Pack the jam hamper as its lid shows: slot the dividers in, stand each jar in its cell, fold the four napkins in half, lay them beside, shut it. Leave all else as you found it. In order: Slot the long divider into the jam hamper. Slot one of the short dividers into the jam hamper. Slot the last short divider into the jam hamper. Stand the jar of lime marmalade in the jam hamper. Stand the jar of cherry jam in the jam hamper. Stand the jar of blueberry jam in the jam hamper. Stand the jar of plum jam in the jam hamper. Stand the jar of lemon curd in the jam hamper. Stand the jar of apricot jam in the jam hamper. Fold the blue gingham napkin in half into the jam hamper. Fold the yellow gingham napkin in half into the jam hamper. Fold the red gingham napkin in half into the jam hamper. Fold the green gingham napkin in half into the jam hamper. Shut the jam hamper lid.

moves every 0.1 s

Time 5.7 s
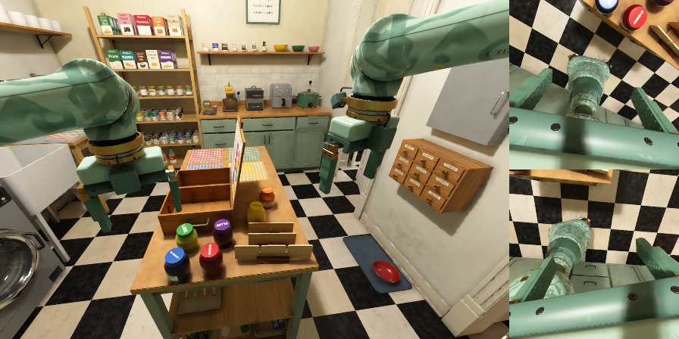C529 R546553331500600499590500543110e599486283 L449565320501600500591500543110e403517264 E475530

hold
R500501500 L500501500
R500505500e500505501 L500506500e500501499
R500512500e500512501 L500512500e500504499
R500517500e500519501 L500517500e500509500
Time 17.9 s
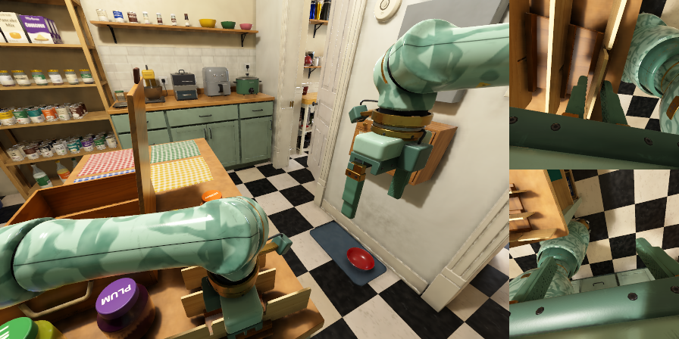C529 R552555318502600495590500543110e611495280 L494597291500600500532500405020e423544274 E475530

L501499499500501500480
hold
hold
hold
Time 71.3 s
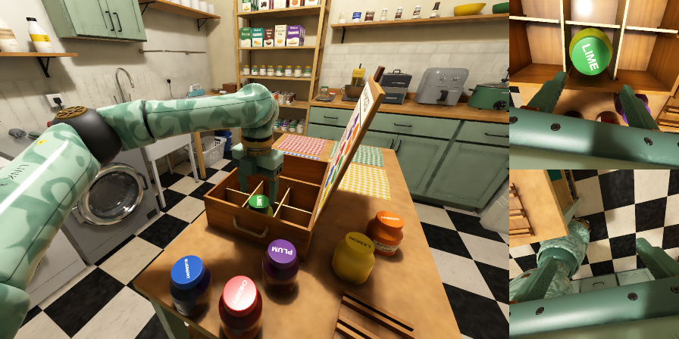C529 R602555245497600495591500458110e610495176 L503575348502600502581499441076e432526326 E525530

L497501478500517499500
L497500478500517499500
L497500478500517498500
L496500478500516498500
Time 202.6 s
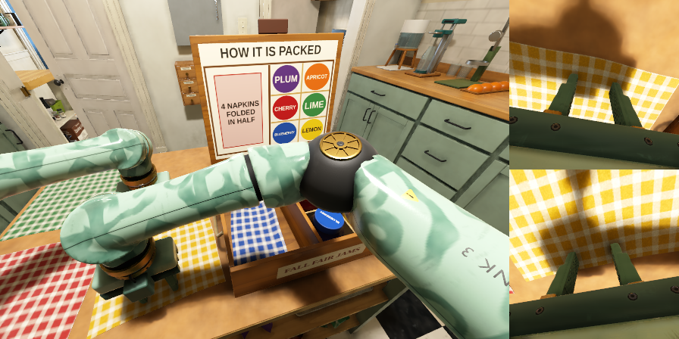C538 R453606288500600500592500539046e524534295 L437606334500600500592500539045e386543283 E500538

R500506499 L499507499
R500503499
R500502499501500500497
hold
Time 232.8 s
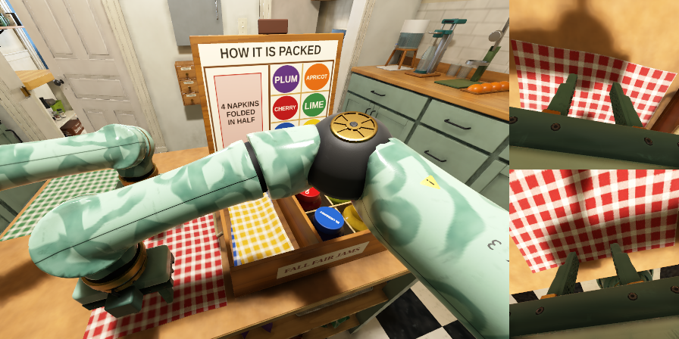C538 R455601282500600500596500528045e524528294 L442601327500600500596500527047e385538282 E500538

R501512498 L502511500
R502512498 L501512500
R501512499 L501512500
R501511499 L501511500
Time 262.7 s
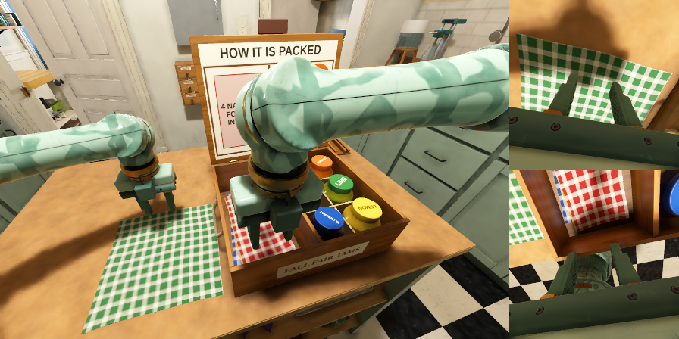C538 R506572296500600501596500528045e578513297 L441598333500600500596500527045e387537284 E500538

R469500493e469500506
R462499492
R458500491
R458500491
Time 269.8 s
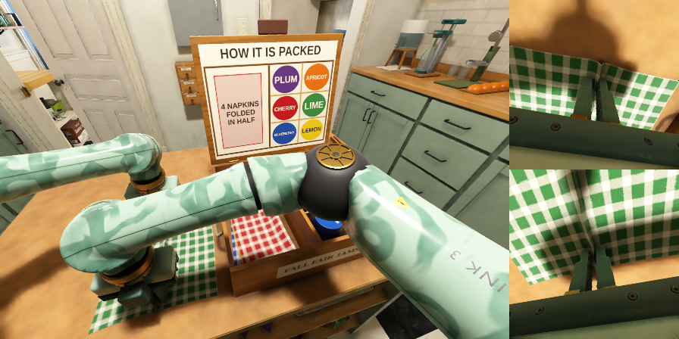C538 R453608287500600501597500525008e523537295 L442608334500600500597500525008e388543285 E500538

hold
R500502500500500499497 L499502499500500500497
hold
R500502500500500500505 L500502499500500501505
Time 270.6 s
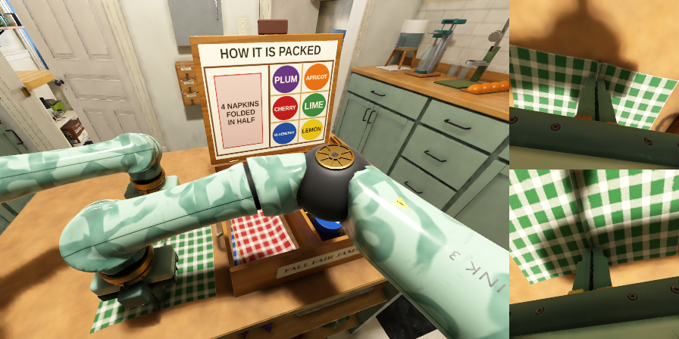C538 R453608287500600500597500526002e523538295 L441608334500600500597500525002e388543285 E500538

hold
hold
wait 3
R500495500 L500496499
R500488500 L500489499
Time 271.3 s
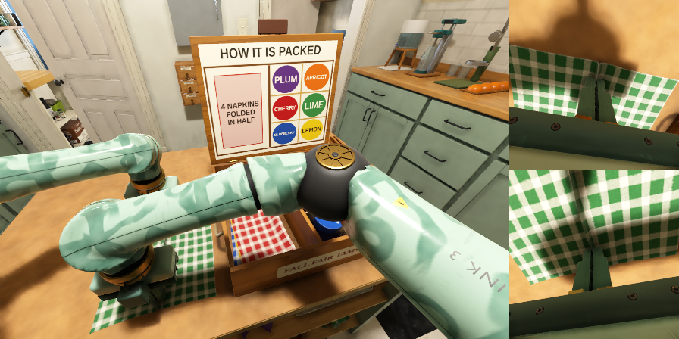C538 R453607287500600500597500525002e523537295 L441607334500600500597500525002e388542285 E500538

R501480500 L501479500
R502474499 L502474500
R503472500 L503472500
R504472501500499500500 L504472500
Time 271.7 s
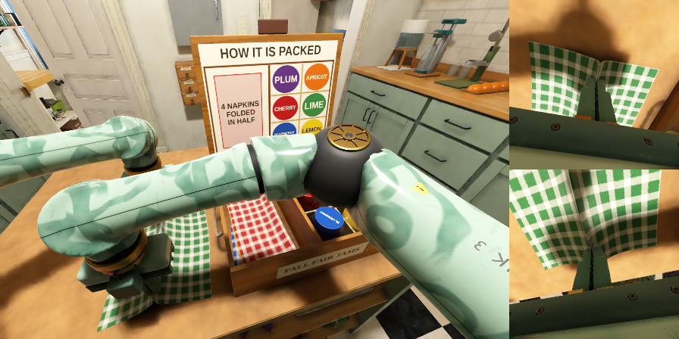C538 R453599287500600501597500525002e525531295 L442599334500600501597500525002e388537285 E500538

R505473501 L504472501500499500500
R505473501 L504472501
R505472501 L505473501
R505472501 L505473501500499500500
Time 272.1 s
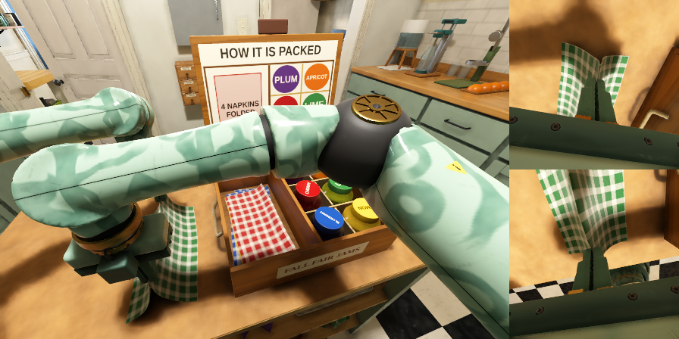C538 R455586288500600501597500526002e528523295 L444586334500600501597500526002e389531285 E500538

R505473501500499500500 L505472501
R506473501 L505472500
R506473501 L505473501
R506473502500499499500 L506473501
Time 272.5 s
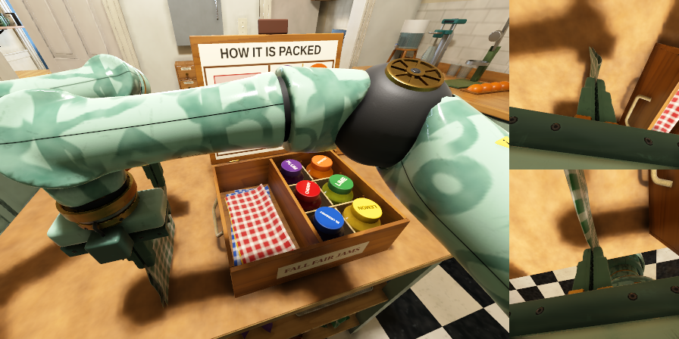C538 R458574289500600501596500527002e530516294 L446574335500600501596500527002e392524286 E500538

R508473502e507488498 L508473502500499500500
R510473502 L509474502
R511475503 L511475503
R512476503 L512476503
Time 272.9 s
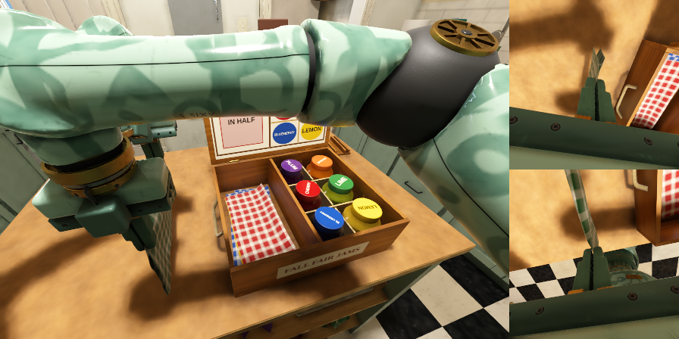C538 R461563290500600501596500528002e534510293 L449563336500600501596500527002e396517287 E500538

R513476503 L513476503
R514476504 L514476504
R516478504 L516478505
R519480505 L519481505
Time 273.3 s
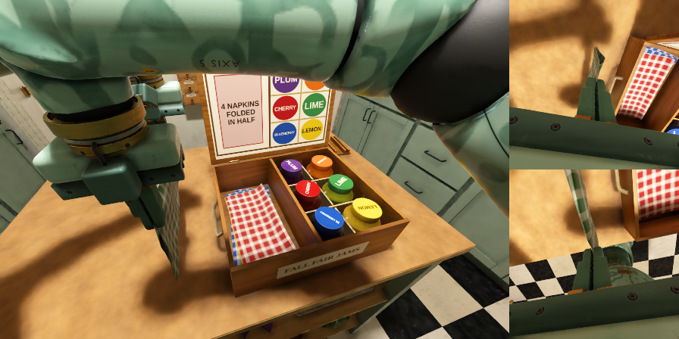C538 R467554292500600501596500528002e540504292 L455554338500600500596500527002e403511289 E500538

R522485506 L522485506
R524490507 L524489507
R526495507 L526495507
R527498507 L527498507
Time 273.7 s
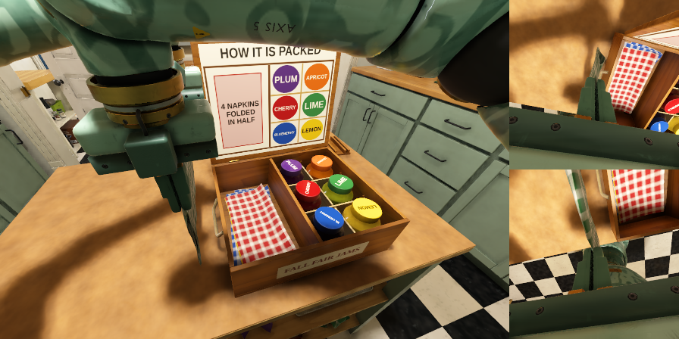C538 R477549295500600501596500528002e549501293 L465549341500600500596500527002e413507292 E500538

R527499507 L527500507
R526500507e525505505 L526501507e525504510
R525504506 L525504507
R523510506 L523510506
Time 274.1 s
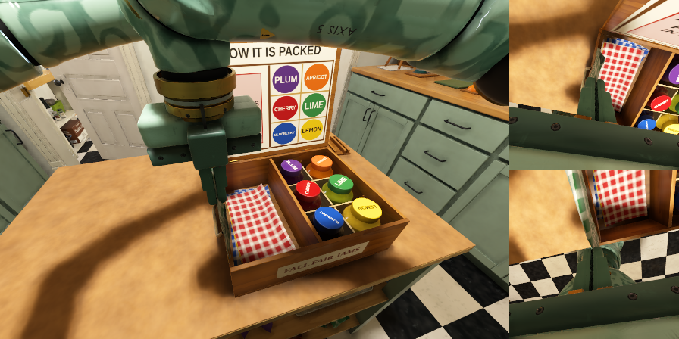C538 R488550298500600501596500528002e560503295 L476550344500600500596500527002e423508296 E500538

R517517504 L516517504
R510523503 L509523502
R503526501 L503526501
R500526500 L500526500
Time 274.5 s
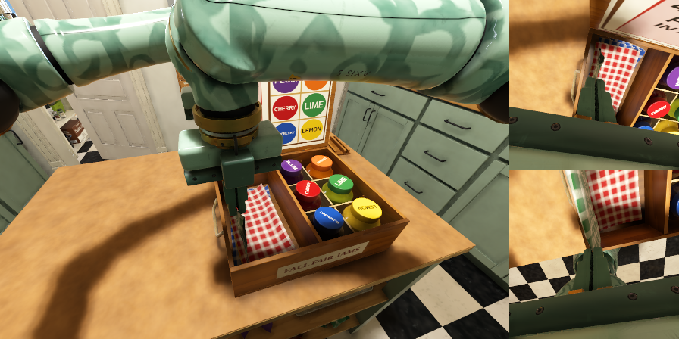C538 R493559300500600500596500528002e565508297 L481559345500600500596500527002e426513298 E500538

R500525499 L500524499
R500522499 L500522499
R500518499 L500518499
R499513499e500514505 L499513500
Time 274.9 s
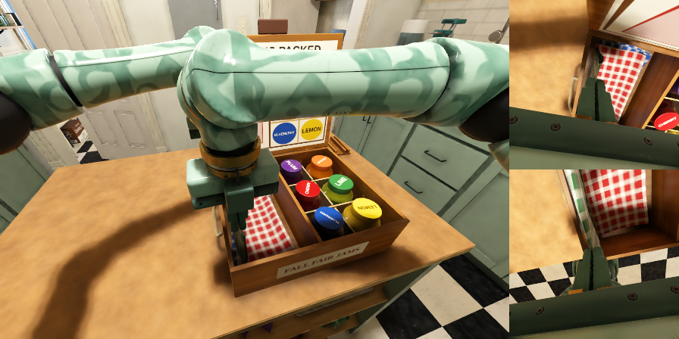C538 R493568299500600500596499528002e566514300 L481569345500600500596500527002e424519300 E500538

R500507499e500509503 L500506500
L500502499
hold
hold
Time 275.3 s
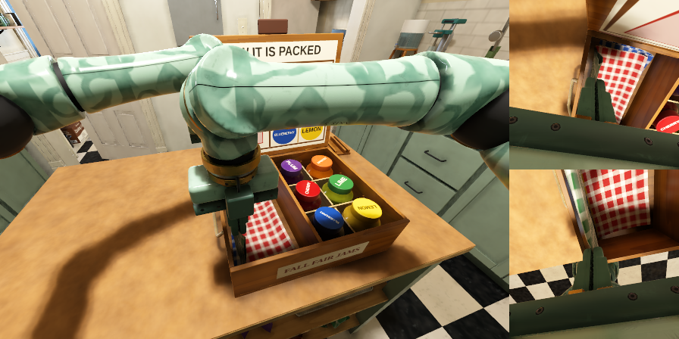C538 R493570299500600501596500528002e566516301 L481570345500600501596500527002e424520300 E500538

hold
hold
hold
hold
hold
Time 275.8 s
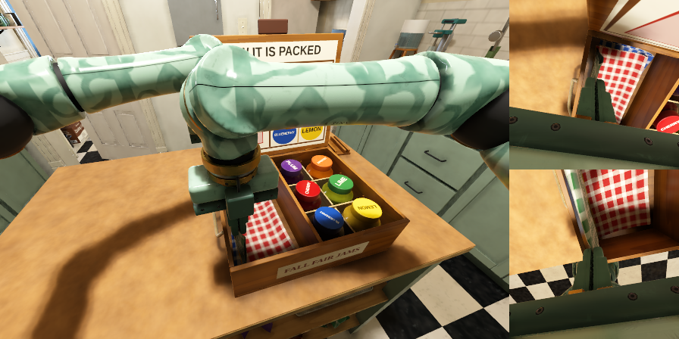C538 R493570299500600500596500528002e566516300 L481570345500600500596500527002e424520300 E500538

hold
R500502500 L500502499
R500505500 L500505499
R500509499 L500508500
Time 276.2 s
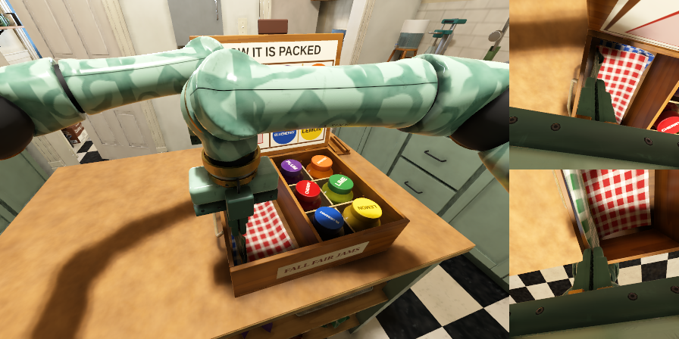C538 R493571300500600500596500528002e566517301 L481571345500600500596500527002e424520300 E500538

R500511499 L500510500
R501511500 L501511500
R501511500 L501511500
R502509500 L502509500
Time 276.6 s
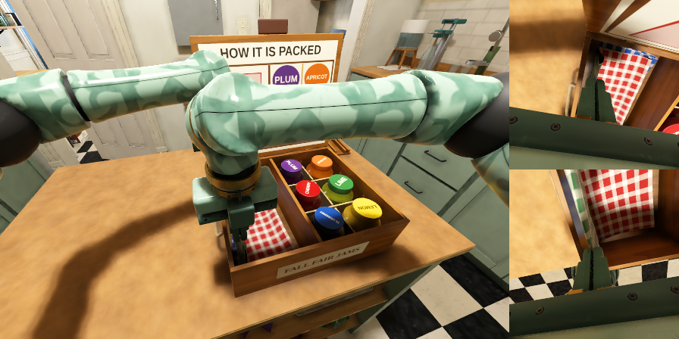C538 R493576300500600500596500528002e566520302 L481576346500600500596500527002e423523301 E500538

R502506500 L502506500
hold
L500500499
hold
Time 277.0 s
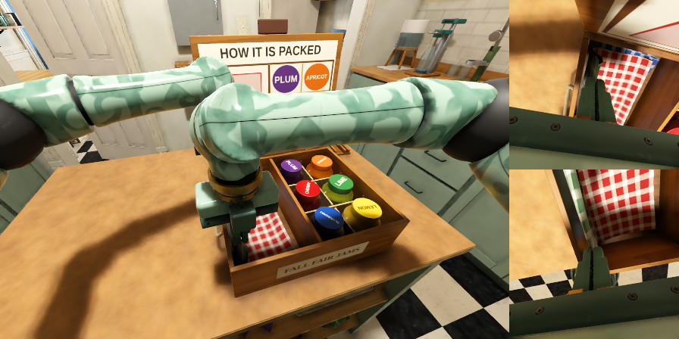C538 R494578300500600500596500528002e566521302 L482578346500600500596500527002e424524301 E500538

hold
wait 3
R502499500 L503499500
R505498501 L505498501
R507498501 L506497501
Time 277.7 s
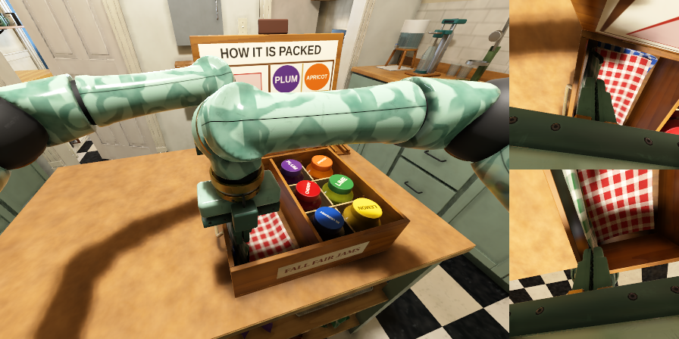C538 R495577300500600501596500528002e567521302 L483578346500600500596500527002e425524301 E500538

R506498501 L506497501
R506497501 L507498501
R506497501 L506498501
hold
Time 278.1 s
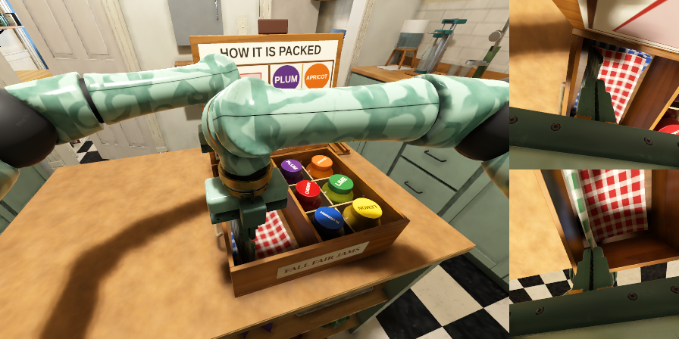C538 R497576301500600501596500528002e570521301 L485577347500600500596500527002e428523302 E500538

hold
L500499500
hold
hold
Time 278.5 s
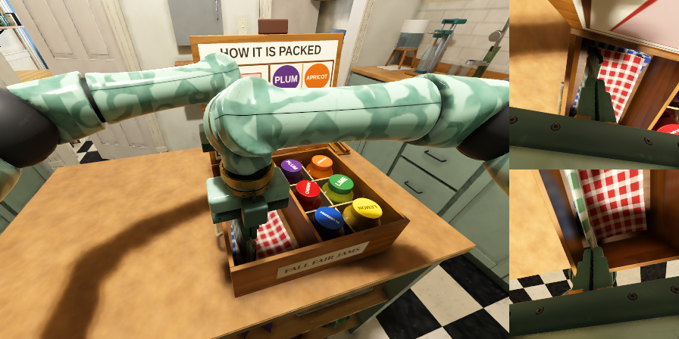C538 R498576301500600500596500528002e570521301 L486577347500600500596500527002e428523302 E500538

hold
hold
hold
hold
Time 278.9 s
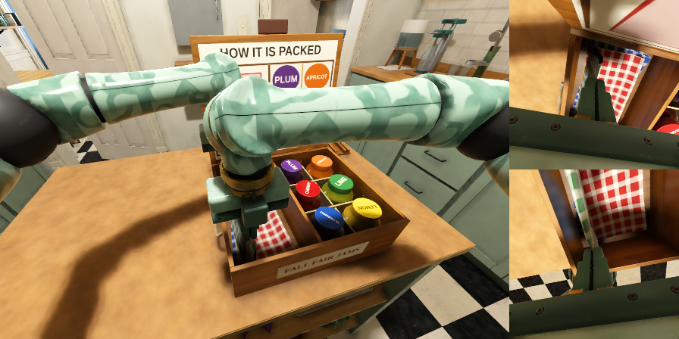C538 R498576301500600500596500528002e570521301 L486577347500600500596500527002e428523302 E500538

hold
R501502500 L501502499
R503505500 L502504500
R506506501 L506506501
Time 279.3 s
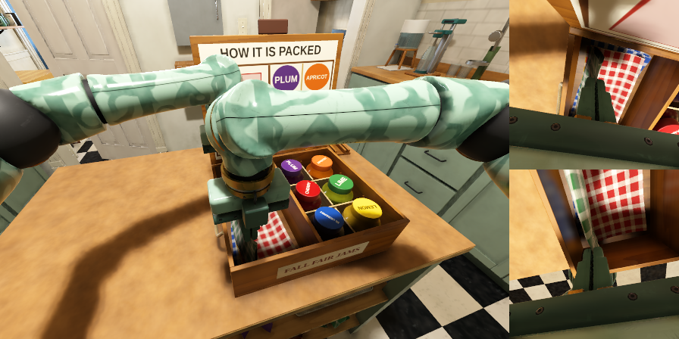C538 R498577301500600500596500528002e571522301 L486577347500600500596500527002e428524302 E500538

R508506502 L509506502
R510505502 L510505502
R511505502 L510504502
R511505502 L510504503
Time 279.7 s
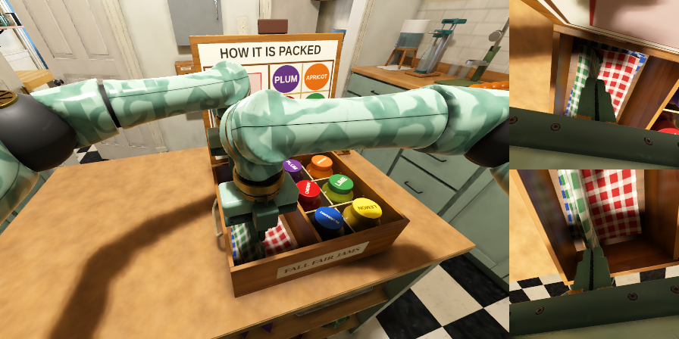C538 R502580302500600500596500528002e574524301 L490580348500600500596500527002e432526303 E500538

R510505503e510509500 L511505502
R510505502 L510506502
R510506502 L509507502
R509507502 L509506503
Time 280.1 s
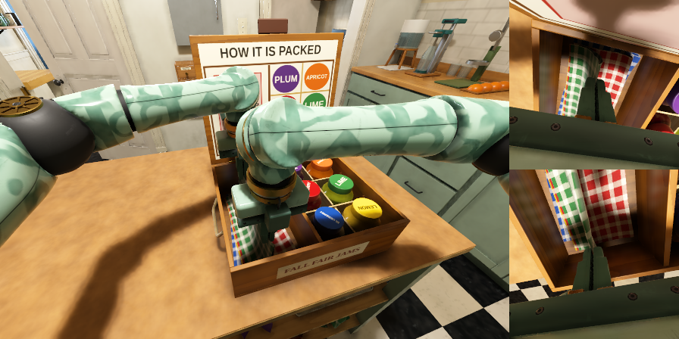C538 R506582303500600500596500528002e579527301 L494583349500600500596500527002e437527303 E500538

R509507502 L510506502
R509506502 L509506502
R509506502 L509507502
R509507502 L509507502
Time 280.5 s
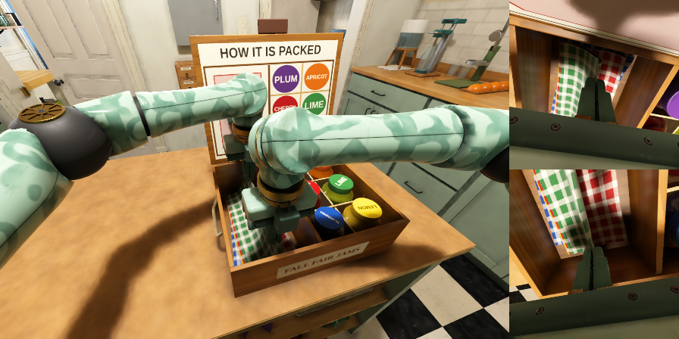C538 R509585304500600500596500528002e582529300 L497585350500600500596500527002e442530304 E500538

R509508502 L509507502
R509508502 L509507502
R509507502 L508508502
R508508502 L508508502
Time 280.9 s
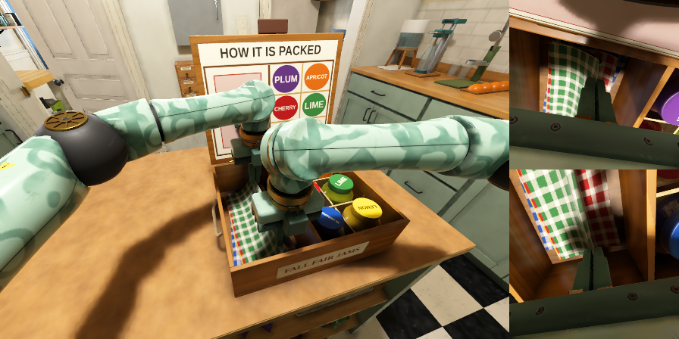C538 R514589305500600500596500528002e586532300 L502589351500600500596500527002e446532304 E500538

R508509502 L507508502
R507509502 L507509502
R507509501 L507509501
R507508501 L507508501
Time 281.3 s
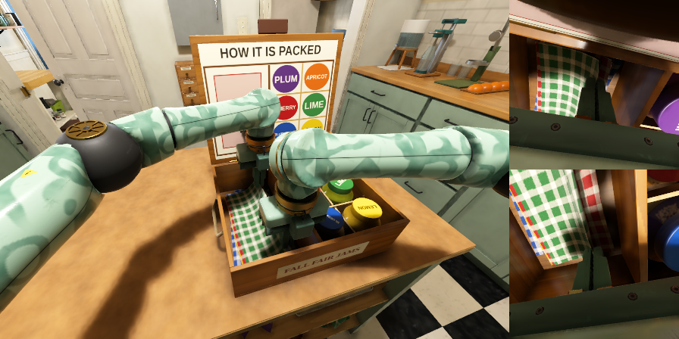C538 R517593306500600500596500528002e589535299 L505593352500600500596500527002e450535304 E500538

R506507501 L506506501
R505505501 L505505501
R503504500 L503504501
R502502500 L502502500
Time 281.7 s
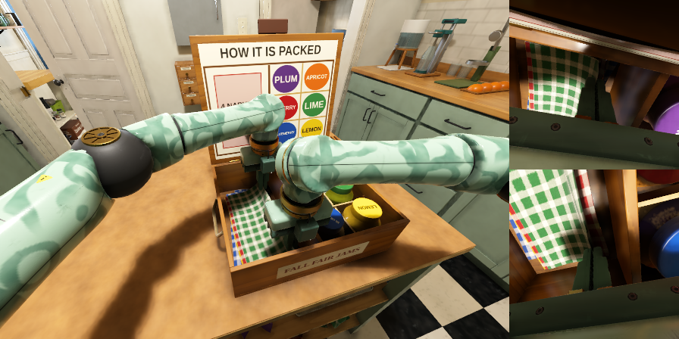C538 R519595307500600500596500528002e591537298 L507596353500600500596500527002e453537303 E500538

hold
hold
hold
R500499500500500500519 L500500500500500500519
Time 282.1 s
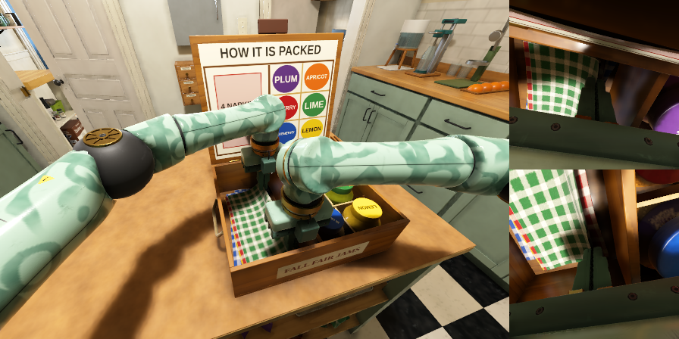C538 R519596307500600500596500528002e591537298 L507596353500600500596500527002e454537303 E500538

hold
hold
L500499499
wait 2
R499500499
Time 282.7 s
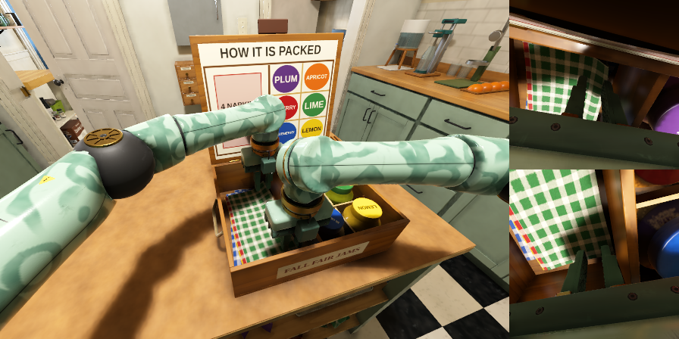C538 R519596307500600500596500528021e591537298 L507596353500600500596500527021e454537303 E500538

hold
hold
hold
R500492499 L500491499
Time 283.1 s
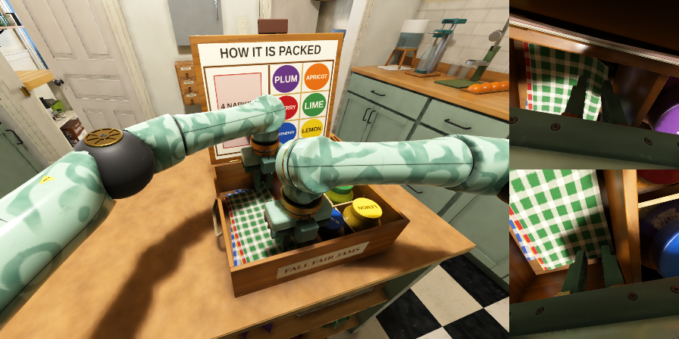C538 R519596307500600500596500528021e591537298 L507596353500600500596500527021e454537303 E500538

R500484499 L500482499
R500476498 L498473498
R500472497500500500504e500483498 L496468497500500500506
R500471494 L491468493
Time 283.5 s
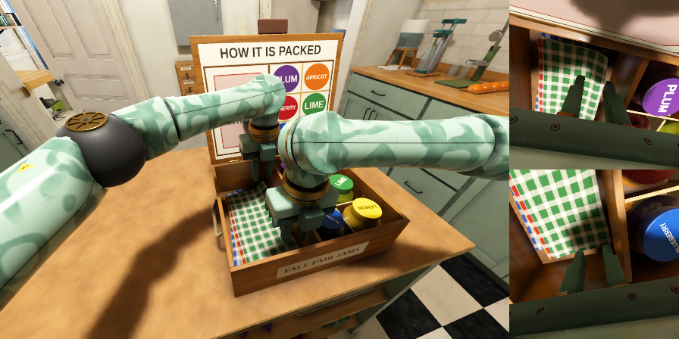C538 R519585306500600500596500528025e591531298 L506584352500600501596500527027e453532303 E500538

R499472490500500500508 L485471488500500500507
R499474484 L479477484
R499476480500500500508 L475481482499500500508
R499478477 L474483481
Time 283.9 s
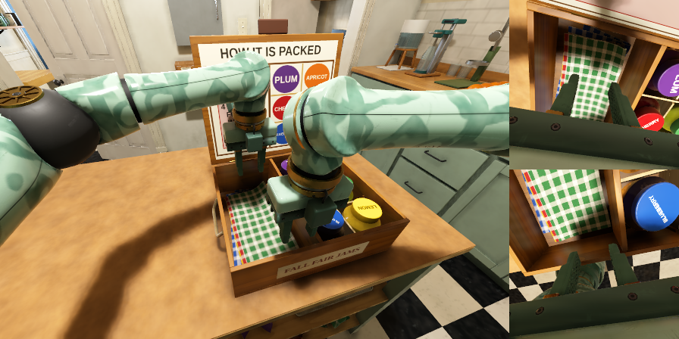C538 R519575300500600501596500528041e592522296 L497575346500600501596500527042e440524303 E500538

R499479477499500500504 L475484481499500501503
R499484481 L480487484
R499489487 L486491489
R499495493 L493496495
